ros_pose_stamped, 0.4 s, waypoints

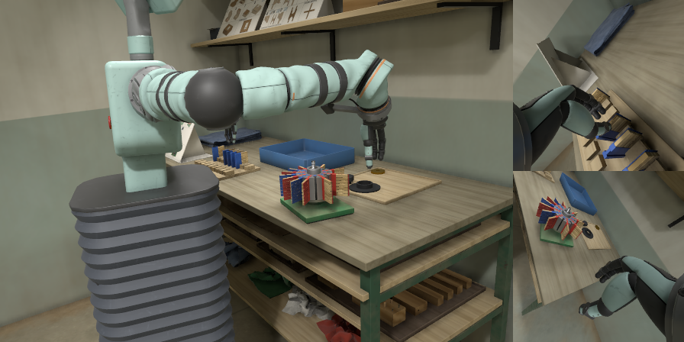R 440 -419 1069, 0 1 -100, 71 70 0, 52, tips 13 7 105, 17 72 105, 4 72 105. L 377 639 941, 1 -1 -100, 25 -97 2, 15, tips 12 -26 104, 18 -53 105, 4 -54 105. Base. Camera -17 -1131 1286, 26 93 -27, 95 -29 -8
right_pose: {position: {x: 0.4402, y: -0.4192, z: 1.0687}, orientation: {x: -0.386, y: -0.923, z: -0.002, w: 0.001}}
right_gripper: {position: 0.0523}
right_thumb: {thumb_x: 0.0127, thumb_y: 0.0070, thumb_z: 0.1047}
right_index: {index_x: 0.0174, index_y: 0.0722, index_z: 0.1053}
right_middle: {middle_x: 0.0038, middle_y: 0.0717, middle_z: 0.1052}
left_pose: {position: {x: 0.3768, y: 0.6393, z: 0.9409}, orientation: {x: 0.992, y: 0.128, z: 0.003, w: 0.008}}
left_gripper: {position: 0.0150}
left_thumb: {thumb_x: 0.0125, thumb_y: -0.0257, thumb_z: 0.1044}
left_index: {index_x: 0.0179, index_y: -0.0532, index_z: 0.1052}
left_middle: {middle_x: 0.0038, middle_y: -0.0535, middle_z: 0.1051}
base: {forward: 0.0000, left: 0.0000, turn_left: 0.000}

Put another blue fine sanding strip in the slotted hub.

right_pose: {position: {x: 0.4400, y: -0.4192, z: 1.0687}, orientation: {x: -0.386, y: -0.923, z: -0.002, w: 0.001}}
right_gripper: {position: 0.0527}
right_thumb: {thumb_x: 0.0128, thumb_y: 0.0067, thumb_z: 0.1047}
right_index: {index_x: 0.0174, index_y: 0.0725, index_z: 0.1053}
left_pose: {position: {x: 0.3764, y: 0.6476, z: 0.9289}, orientation: {x: 0.988, y: 0.152, z: 0.002, w: 0.001}}
left_gripper: {position: 0.0153}
left_thumb: {thumb_x: 0.0126, thumb_y: -0.0260, thumb_z: 0.1044}
left_index: {index_x: 0.0179, index_y: -0.0527, index_z: 0.1052}
left_middle: {middle_x: 0.0034, middle_y: -0.0532, middle_z: 0.1051}
base: {forward: -0.0001, left: 0.0001, turn_left: 0.000}
